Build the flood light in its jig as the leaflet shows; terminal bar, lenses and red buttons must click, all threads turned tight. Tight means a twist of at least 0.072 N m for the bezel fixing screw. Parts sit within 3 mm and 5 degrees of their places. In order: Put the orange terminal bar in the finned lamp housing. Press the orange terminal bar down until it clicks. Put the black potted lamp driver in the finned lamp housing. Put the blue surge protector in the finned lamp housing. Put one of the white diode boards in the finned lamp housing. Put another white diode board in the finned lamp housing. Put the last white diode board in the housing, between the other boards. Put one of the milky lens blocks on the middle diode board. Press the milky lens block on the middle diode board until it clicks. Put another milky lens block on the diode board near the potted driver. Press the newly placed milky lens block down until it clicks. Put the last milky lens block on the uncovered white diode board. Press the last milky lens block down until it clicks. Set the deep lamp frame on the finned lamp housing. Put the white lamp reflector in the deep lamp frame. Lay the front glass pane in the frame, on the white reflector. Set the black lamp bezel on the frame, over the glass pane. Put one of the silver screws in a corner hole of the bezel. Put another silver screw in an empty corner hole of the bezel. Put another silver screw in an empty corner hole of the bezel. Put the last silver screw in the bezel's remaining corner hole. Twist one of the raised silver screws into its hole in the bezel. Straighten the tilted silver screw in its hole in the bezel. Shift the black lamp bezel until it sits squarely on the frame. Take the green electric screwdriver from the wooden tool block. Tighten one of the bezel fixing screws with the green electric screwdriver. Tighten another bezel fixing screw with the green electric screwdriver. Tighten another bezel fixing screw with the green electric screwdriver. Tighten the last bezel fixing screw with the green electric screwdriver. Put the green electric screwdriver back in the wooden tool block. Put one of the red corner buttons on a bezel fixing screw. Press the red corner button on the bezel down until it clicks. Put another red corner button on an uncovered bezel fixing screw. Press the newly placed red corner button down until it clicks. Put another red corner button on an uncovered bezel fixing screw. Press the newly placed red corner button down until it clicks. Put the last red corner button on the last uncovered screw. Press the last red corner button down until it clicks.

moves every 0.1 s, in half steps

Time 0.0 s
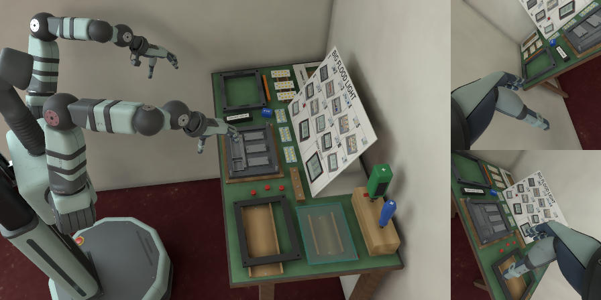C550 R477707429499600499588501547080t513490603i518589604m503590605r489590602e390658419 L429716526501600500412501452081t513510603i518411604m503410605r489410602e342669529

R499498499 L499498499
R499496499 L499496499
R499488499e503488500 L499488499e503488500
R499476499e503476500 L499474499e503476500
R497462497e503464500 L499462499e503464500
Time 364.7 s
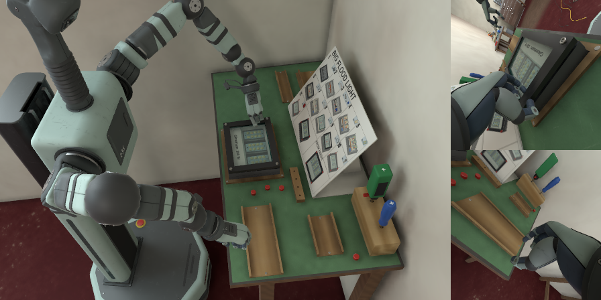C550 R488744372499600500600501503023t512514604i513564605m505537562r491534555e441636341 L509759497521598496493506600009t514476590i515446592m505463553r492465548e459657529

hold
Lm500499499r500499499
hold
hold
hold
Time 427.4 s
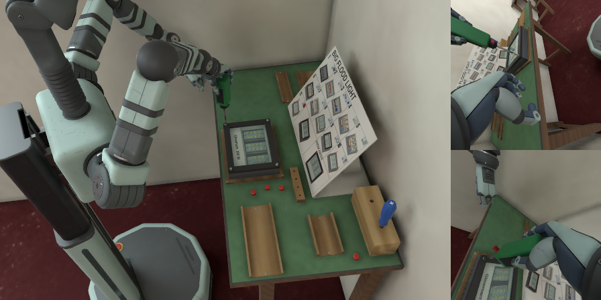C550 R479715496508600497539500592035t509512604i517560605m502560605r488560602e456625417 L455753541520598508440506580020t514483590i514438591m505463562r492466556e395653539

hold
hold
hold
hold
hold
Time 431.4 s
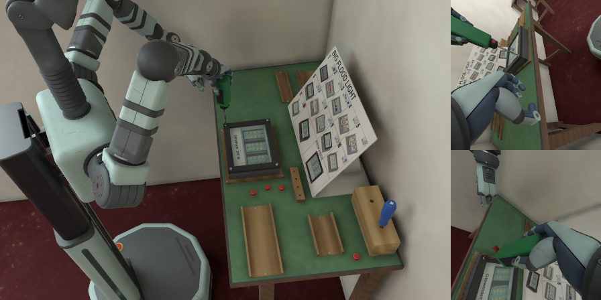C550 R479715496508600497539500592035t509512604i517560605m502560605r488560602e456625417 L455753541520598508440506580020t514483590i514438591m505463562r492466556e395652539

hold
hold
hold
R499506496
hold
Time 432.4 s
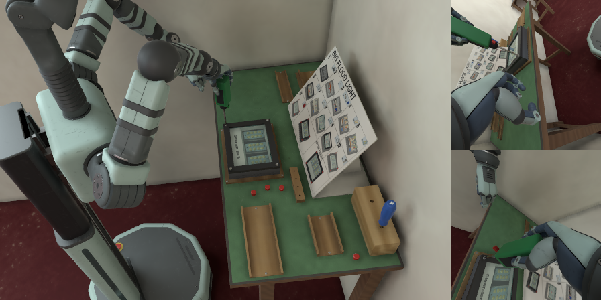C550 R479716496508600497539500592035t509512604i517560605m502560605r488560602e456625417 L455753541520598508440506580020t514483590i514438591m505463562r492466556e395653539

R499508496
hold
hold
hold
hold
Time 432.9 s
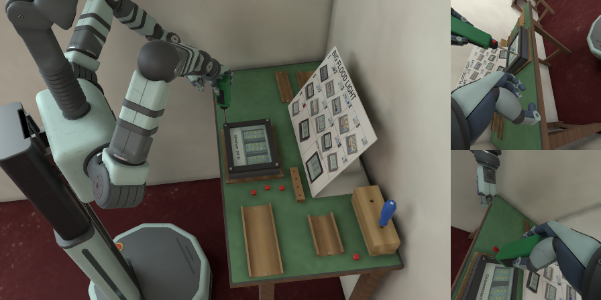C550 R479716496508600497538499592035t506512604i518559605m502560605r488561603e456625417 L455752541520598508440506580020t514483590i514438591m505463562r492466556e395653539

Rt514556468m502479492r501490497
hold
R500508494t519556468i499471486
hold
R500508494t524557468i498473487m498481492r499489497
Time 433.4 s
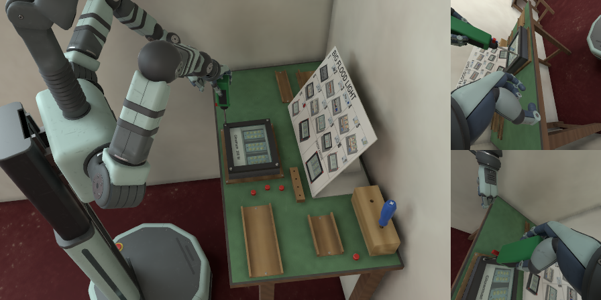C550 R478716496508600499537498593033t499512603i518556604m506559605r490564602e456625416 L455752541520598508440506580020t514483590i514438591m505463562r492466556e395653539

hold
Rt525557467
hold
R500506494
R499500493497498500500t525558465m499480492r499490498
R499494493497488500500
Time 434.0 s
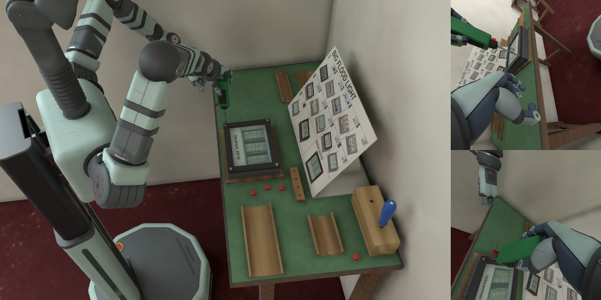C550 R478716496508600499535498594033t501511603i519556604m505560605r490564602e457625416 L455753541520598507440506580020t514483590i514438591m505463562r492466556e395653539

R501490492497478500500
R499488493497472500500
R498488491499468499500t521558464i498471486
R496488493500468500500
R498488494500468500500
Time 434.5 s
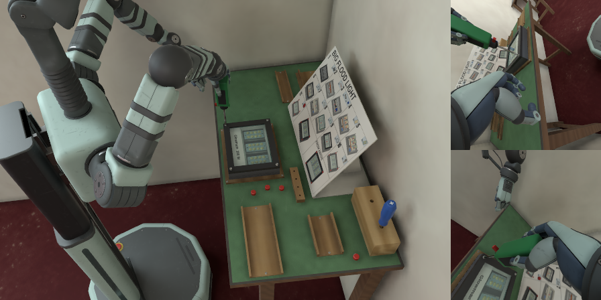C550 R479715495508600499508500600035t513512604i517559605m503559605r489560602e462626412 L455753541520598507440506580020t514483590i514438591m505463562r492466556e395652539

R498488494501470499500
R498488494501474499500t510557465r501494499
R496488496500476500500t507556466i502467485
R496488496500478500500
R496488496500480500500t503555467i502466484r500496499
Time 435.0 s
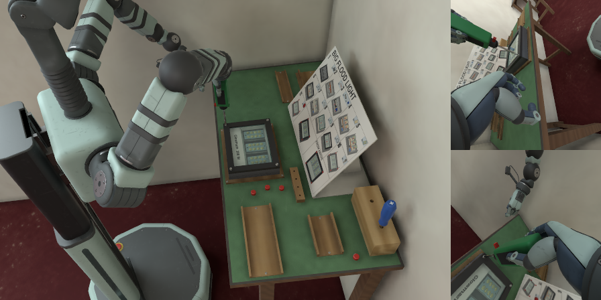C550 R479715494508600502481500598033t523514604i515561605m503558605r489555601e466629410 L455753541520598507440506580020t514483590i514438591m505463562r492466556e394652539

R498488494500484500500
R498488494500486500500t499554468i502465484r500497500
R498488494500486500500
R496496493500488500500t494553469i502463483r501497500
R499502496500490500500
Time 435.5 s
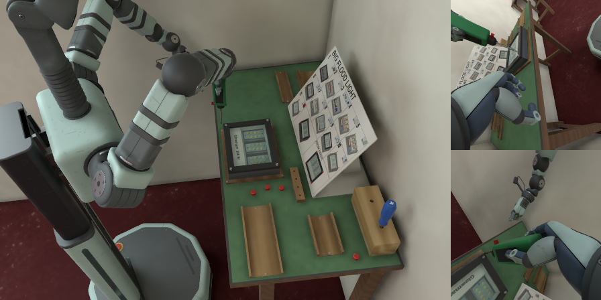C550 R478713494507600503467499595031t527515604i515562605m503557605r489552601e468630410 L455752541520598508440506580020t514483590i514438591m505463562r492466556e395652539

R500500497499492501500t493553469i502463483r501496499
R500498497499492501500t492553469
R499498496500492500500
Rt492553468m502481491
hold
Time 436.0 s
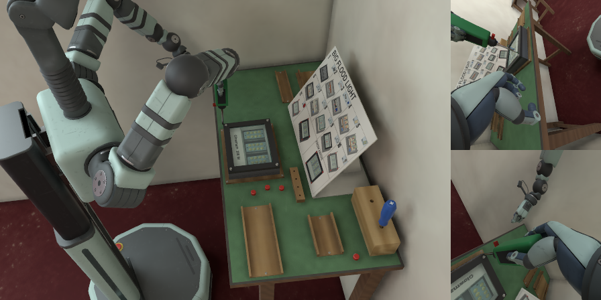C550 R478714494507600503461500592033t521514604i515562605m503558606r489554602e469631410 L455753541520598507440506580020t514483590i514438591m505463562r492466556e395652539

R499496496
Rt498555468i501465484m500480491
Rt500554471i500468485m500481491r501491497
R497494497t501549478i500473489m500483493r501491497
R497490497t504543485i499480493m500485494r501491497
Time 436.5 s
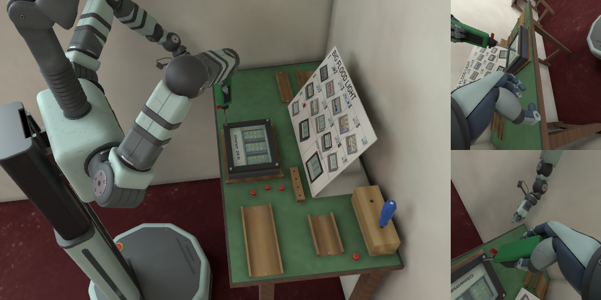C550 R478714494507600503461500592033t500512603i519557605m506560606r490563603e469631410 L455753541520598507440506580020t514483590i514438591m505463562r492466556e395652539

R497486497t509538489i498485495m498487495r500491497
R498482494t512535491i499487496r500491498
R500480479501508499500t513534492i499488496m499488495r499493498
R501476462500518500500t511533493i499489497m500489496r500495499
R502474442500526500500t509532493
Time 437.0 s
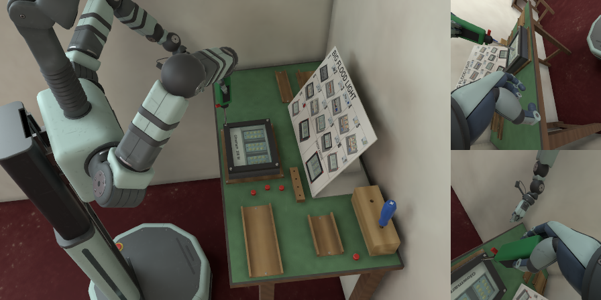C550 R478710491507600503467500594036t506511604i517559605m504560606r489561602e468627406 L455753541520598507440506580020t514483590i514438591m505463562r492466556e395652539

R503472428500532500500t506531493
R503474419500536500500t504530493m500489496
R505476418500538500500r500497500
R505484418500538500500
R506490417500538500500t503529493i500487496m500490496e475476439
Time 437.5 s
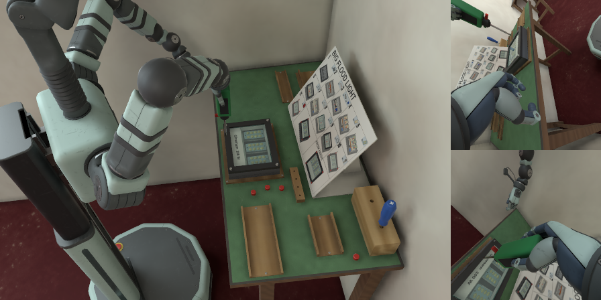C550 R480705471508600501498499600036t508511604i517559606m503560606r489561602e460617389 L455753541520598507440506580020t514483590i514438591m505463562r492466556e395652539

R505498415499538499500e476480443
R506504417499538499500t504529494e475484450
R505510421500538500500e479490455
R504512427500534500500e496502450
R502514439500528500500e511510455
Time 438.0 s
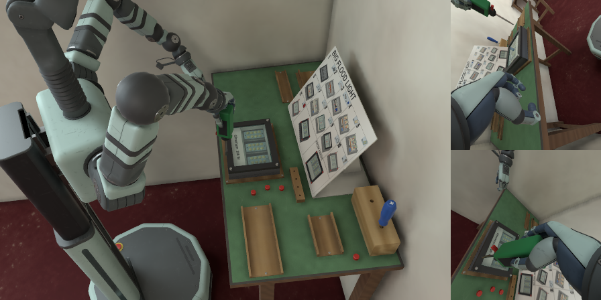C550 R481706453508600498529499596036t509511605i517560605m503560606r489561602e455614375 L455753541520598507440506580020t514483590i514438591m505463562r492466556e395653539

R501514456500518500500e519512467
R500510476500510500500e521512484
R499508490e520512493
Re519512497
hold
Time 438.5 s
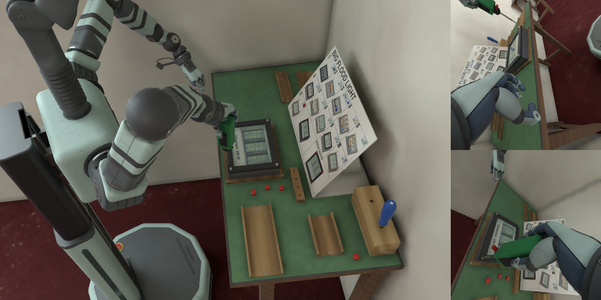C550 R482710445508600497540499592036t509511605i517560605m503560606r489560602e460616369 L455753541520598507440506580020t514483590i514438591m505463562r492466556e395653539

hold
hold
hold
R500510500499500493500
R500518503498500486500
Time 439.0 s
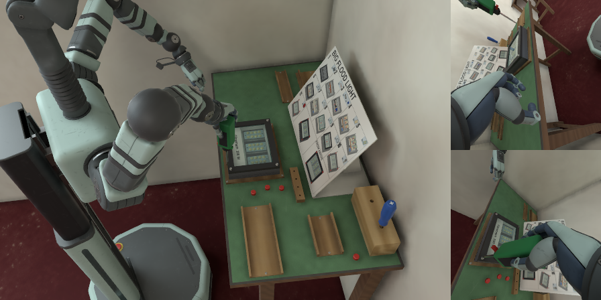C550 R482710445510599497540499592036t509511605i517560605m503560606r489560602e460616370 L455752541520598508440506580020t514483590i514438591m505463562r492466556e395653539

R497516503e507502529
R497506500
hold
hold
hold
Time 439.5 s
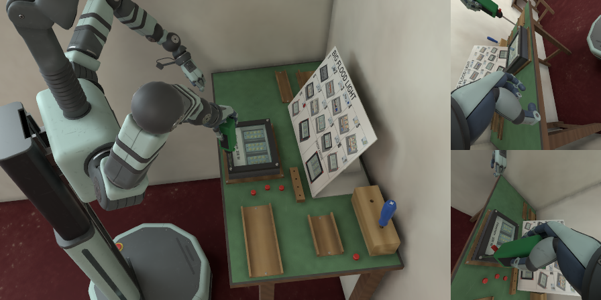C550 R482713446514599496539498592036t509511605i517560605m503560606r489560602e461617373 L455753541520598508440506580020t514483590i514438591m505463562r492466556e395653539

hold
hold
R497496497
R496494496
hold
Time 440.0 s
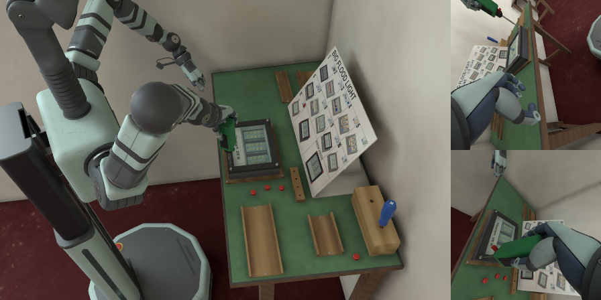C550 R482713445514599496539498592036t509511605i517560605m503560606r489560602e461616373 L455753541520598507440506580020t514483590i514438591m505463562r492466556e395653539

hold
hold
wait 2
R499500496
R499504496
R499506496
